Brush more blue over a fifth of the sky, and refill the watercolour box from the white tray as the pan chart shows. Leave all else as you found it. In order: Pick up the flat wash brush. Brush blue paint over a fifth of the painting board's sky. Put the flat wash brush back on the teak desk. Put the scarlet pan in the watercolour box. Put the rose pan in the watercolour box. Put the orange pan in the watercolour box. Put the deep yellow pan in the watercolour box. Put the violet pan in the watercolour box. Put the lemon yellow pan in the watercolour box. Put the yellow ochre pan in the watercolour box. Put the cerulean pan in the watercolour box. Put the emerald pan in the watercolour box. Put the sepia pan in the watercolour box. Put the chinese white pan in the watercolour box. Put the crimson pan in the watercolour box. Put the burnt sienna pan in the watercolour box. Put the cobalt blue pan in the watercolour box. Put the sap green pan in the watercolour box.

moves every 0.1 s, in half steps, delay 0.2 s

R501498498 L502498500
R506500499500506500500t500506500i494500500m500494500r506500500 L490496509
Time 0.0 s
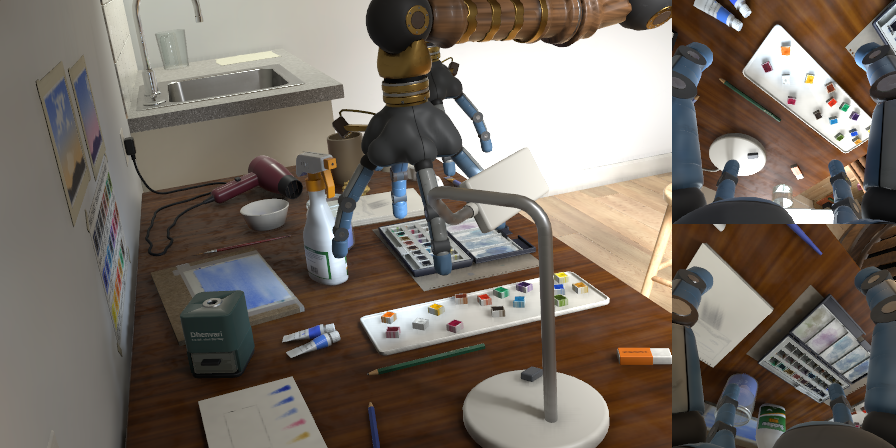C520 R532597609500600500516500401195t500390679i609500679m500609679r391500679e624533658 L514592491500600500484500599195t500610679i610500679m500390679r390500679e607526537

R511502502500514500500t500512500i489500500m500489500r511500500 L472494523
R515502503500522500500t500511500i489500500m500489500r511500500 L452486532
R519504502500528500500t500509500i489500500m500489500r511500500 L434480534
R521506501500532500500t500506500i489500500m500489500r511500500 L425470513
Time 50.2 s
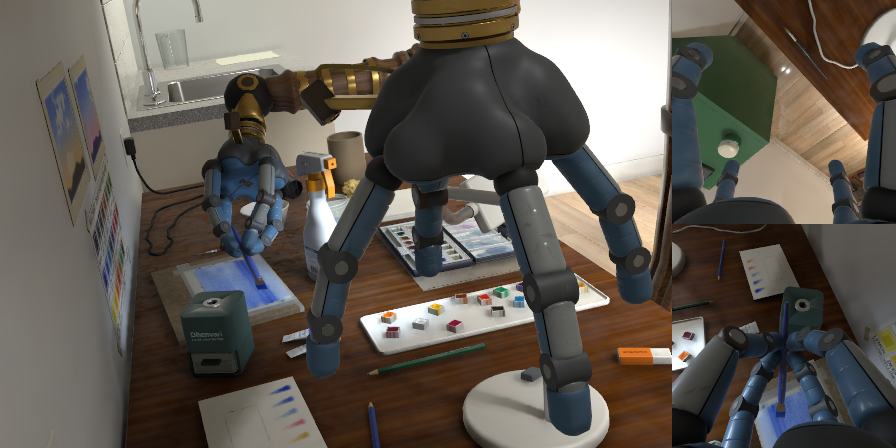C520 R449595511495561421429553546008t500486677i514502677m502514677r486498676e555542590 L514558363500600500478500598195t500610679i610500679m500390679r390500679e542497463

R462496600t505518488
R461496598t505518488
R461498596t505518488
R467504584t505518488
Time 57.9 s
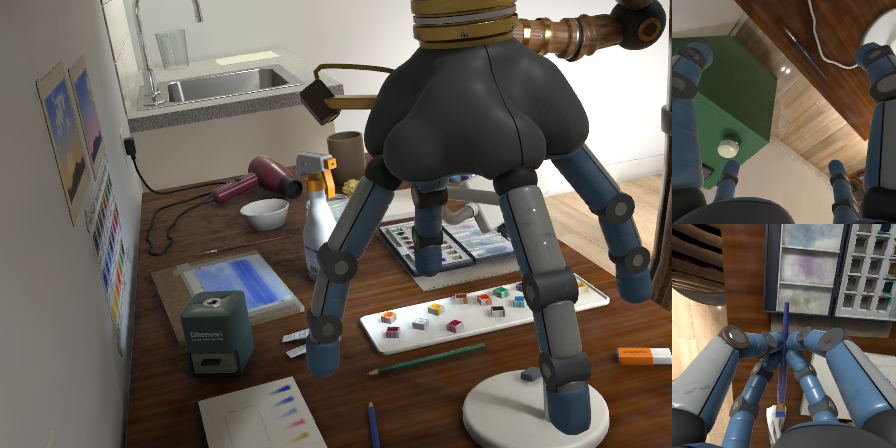C520 R546610613504598481413513547008t500486677i514502677m502514677r486498676e646551644 L514558363500600500478500598195t500610679i610500679m500390679r390500679e542497463

R530542562511496502500t504518488
R521546541506498501500t504518488
R511538520t504518488
R505528507502500502500t504518488e499498506
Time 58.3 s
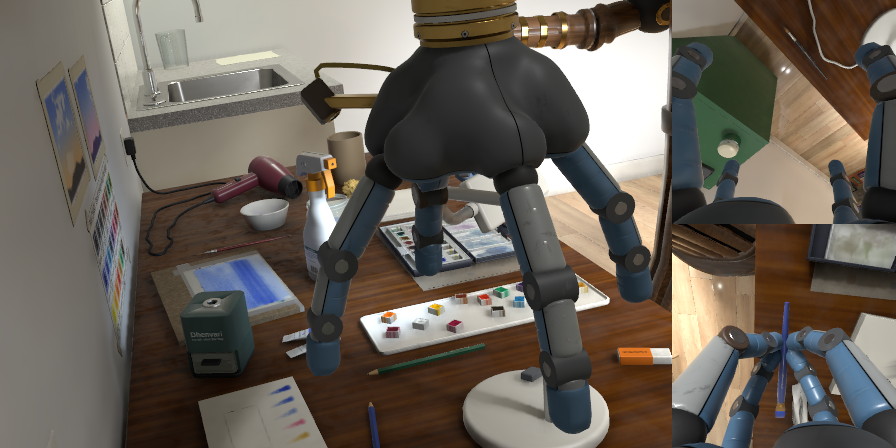C520 R554618631502599490410506544008t500486677i514502677m502514677r486498677e656545649 L514558363500600500478500598195t500610679i610500679m500390679r390500679e542497463

R502518502t504518488
R502510500t504518488
Rt504518488
Rt504518488
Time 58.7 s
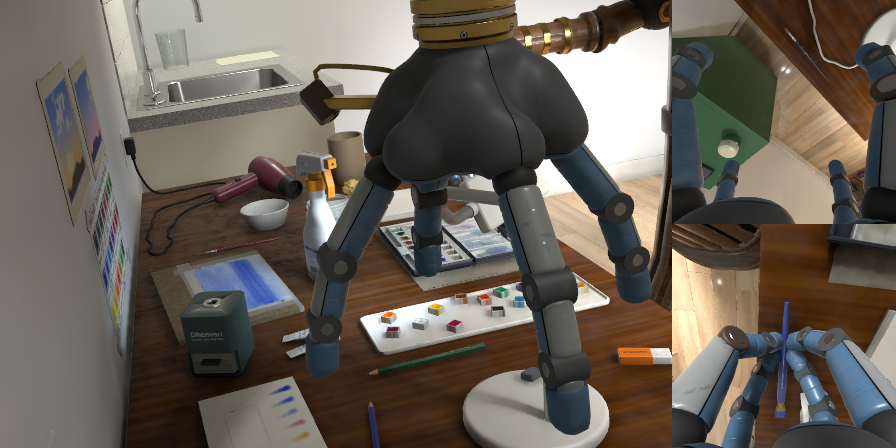C520 R555625634502600492410505544008t500486677i514502677m502514677r486498677e657544651 L514558363500600500478500598195t500610679i610500679m500390679r390500679e542497463

Rt504518488
Rt504518488
Rt503514491i480492486m492480487r517508489
Rt501505497i493496496m496493496r506504497
Rt500499500i501500500m500501500r499500500
Rt500499500i501499500
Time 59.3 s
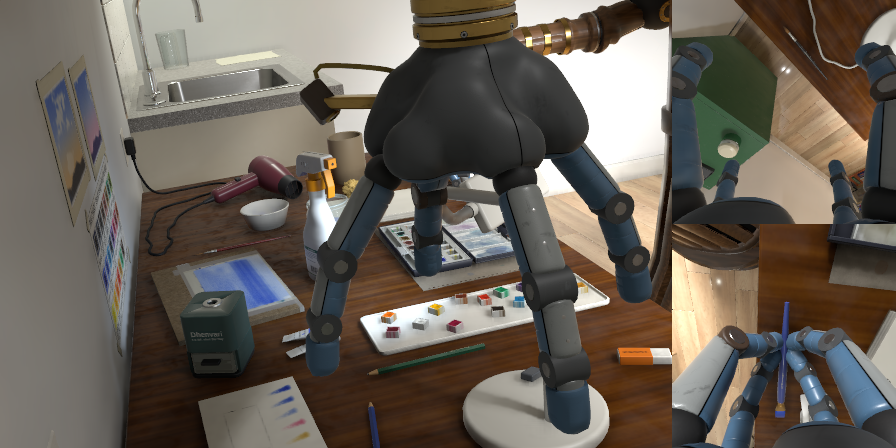C520 R555625634502600492410505544008t500486677i514502677m502514677r486498677e657544650 L514558363500600500478500598195t500610679i610500679m500390679r390500679e542497463

Rt500498500i501499500m499501500r498501500
Rt500498500i502499500m499502500r497501500
Rt500494500i506498500m498507500r493502500
Rt500488501i511497500m498512500r488503501
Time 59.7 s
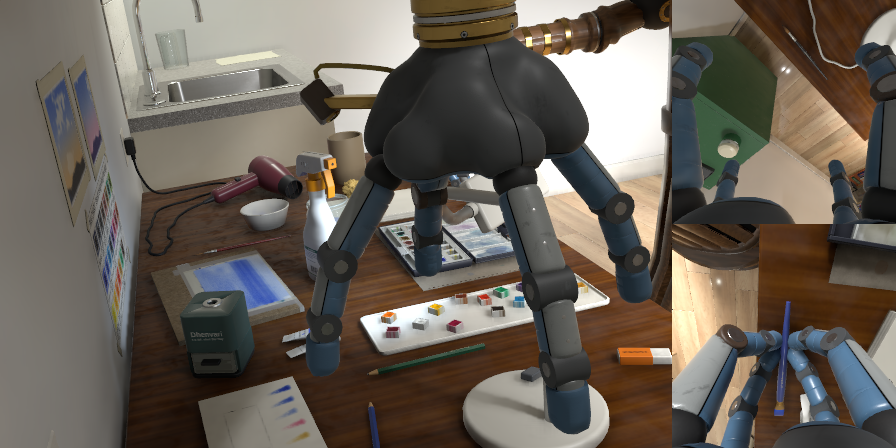C520 R555625634502600492410505544012t500484677i516503678m503516678r485496677e657544650 L514558363500600500478500598195t500610679i610500679m500390679r390500679e542497463

Rt500490501i510498501
Rm499506501r493502502
Rt500499501
hold
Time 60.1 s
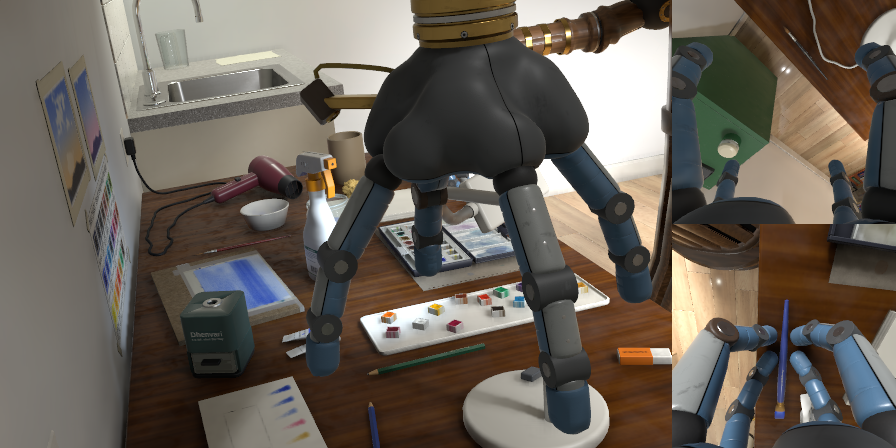C520 R555625634502600492410505544032t500473678i525501678m501526678r475499677e657544651 L514558363500600500478500598195t500610679i610500679m500390679r390500679e542497463

R500498502
R500484502
R502468500
R503452491
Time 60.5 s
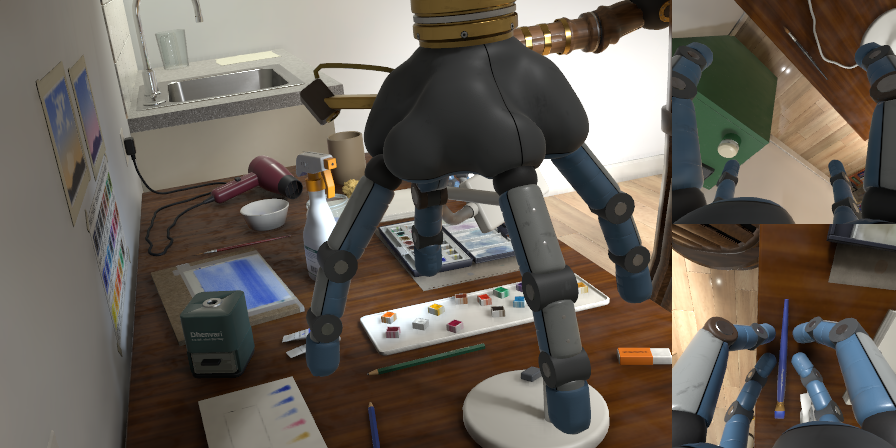C520 R555625634502600492410505544036t500472679i528501678m500528679r472500679e657544650 L514558363500600500478500598195t500610679i610500679m500390679r390500679e542497463

R505442479
R507446458
R511458441
R511470441e490506500
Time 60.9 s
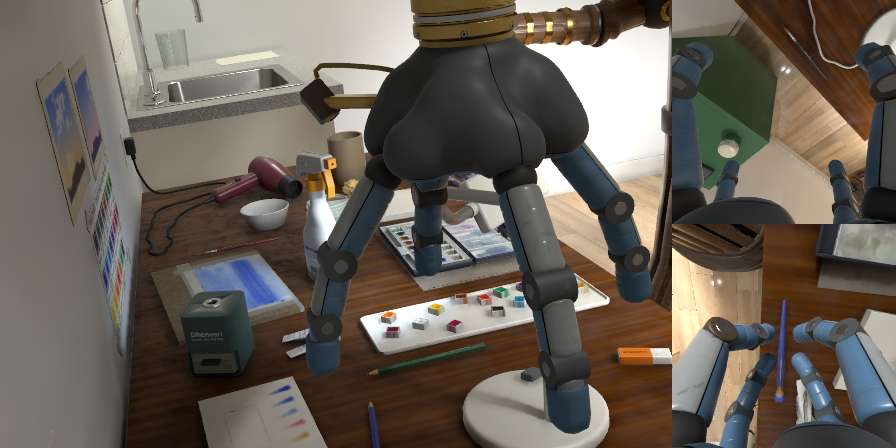C520 R556614630501600492410504544036t500472679i528501678m500528679r472500679e658543650 L514558363500600500478500598195t500610679i610500679m500390679r390500679e542497463

R507482456e488506502
R505492479
hold
R502500502
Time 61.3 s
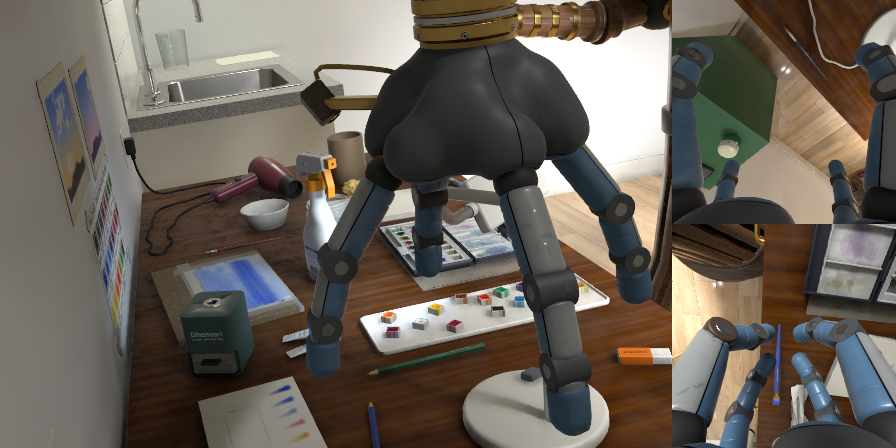C520 R558608619501600493410504544036t500472679i528501678m500528679r472500679e658544650 L514558363500600500478500598195t500610679i610500679m500390679r390500679e542497463

hold
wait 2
Rt500496502i506499503m500504502r494500502
Rt500476507i535499509m500524507r466500508
Rt500447507i579500501m500553507r423500502
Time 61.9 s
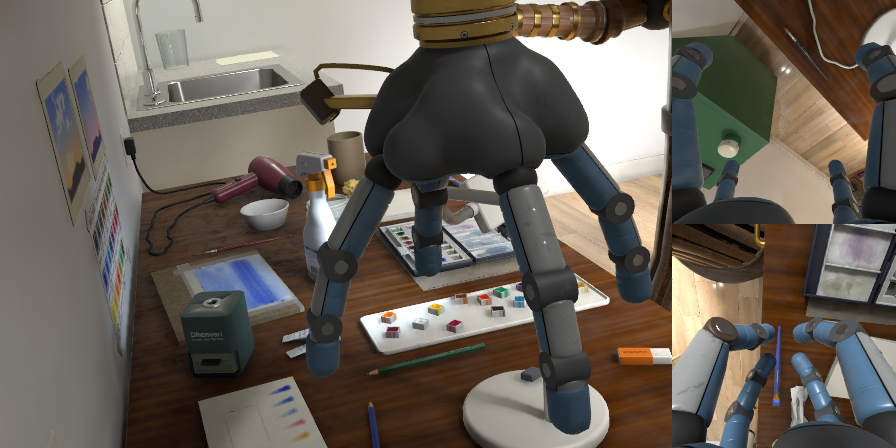C520 R558608619502600492410505544036t500472679i528501679m500528679r472500679e658544650 L514558363500600500478500598195t500610679i610500679m500390679r390500679e542497463

Rt500438502i600500482m500570500r403500486
Rt500448494i575500478m500560493r415500471
Rt500466492
Rt500481494i516500489
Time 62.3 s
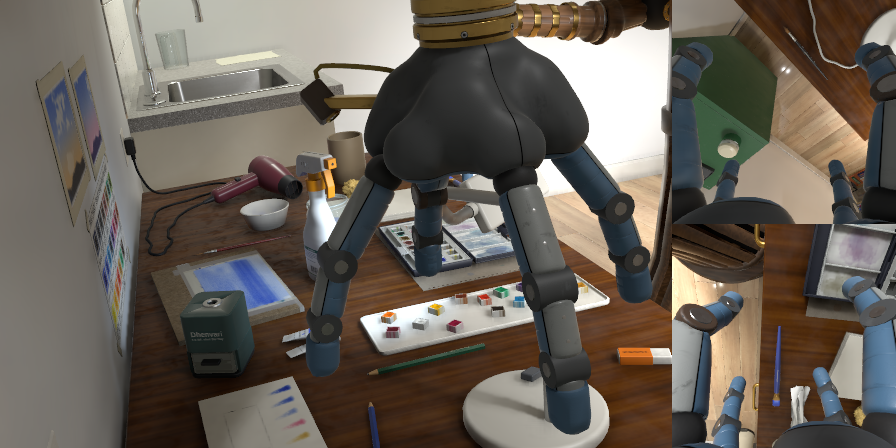C520 R558608619502600492410505544151t500414686i613500678m500586686r387500680e658544650 L514558363500600500478500598195t500610679i610500679m500390679r390500679e542497463

Ri513500490r492500493
hold
Rt500501500
R499498494500502500500t500511500m500494500r498500498
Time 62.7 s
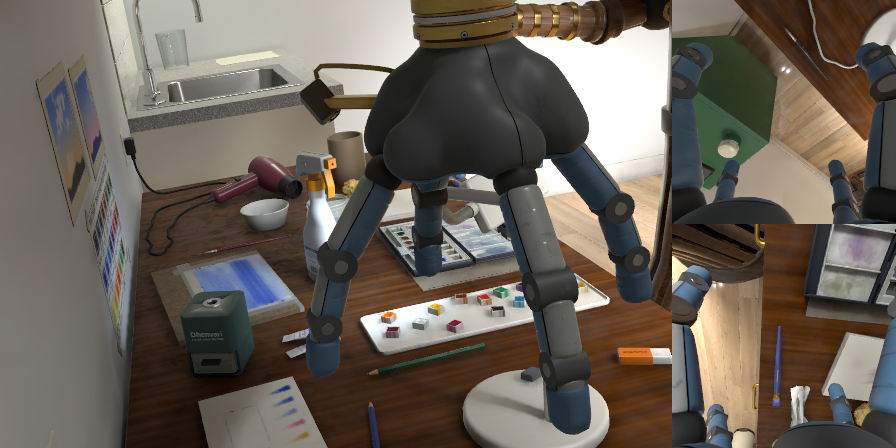C520 R558608619502600492410505544195t500389679i643500661m500609679r357500660e658544650 L514558363500600500478500598195t500610679i610500679m500390679r390500679e542497463

R497498480500504500500t500514500m500488500
R495500468500508500500t500512500m500488500
R493502461502510500500t500508500m500489500
R492502453502512500500t500505500m500488500
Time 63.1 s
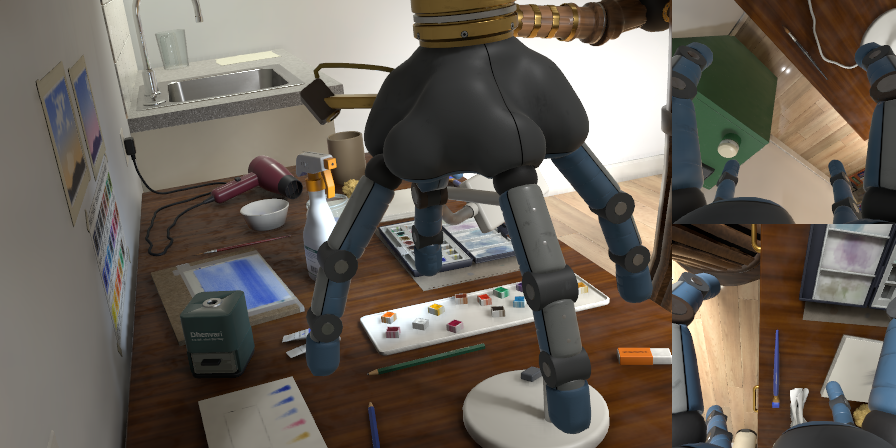C520 R557608616502600492411505546180t500401679i646500658m500600679r356500660e657544649 L514558363500600500478500598195t500610679i610500679m500390679r390500679e542497463

R491502447500512500500t500504500m500488500
R490504441500514500500t500505500m500488500
R489504435500516500500t500507500m500488500
R489504433500516502500t500508500m500488500
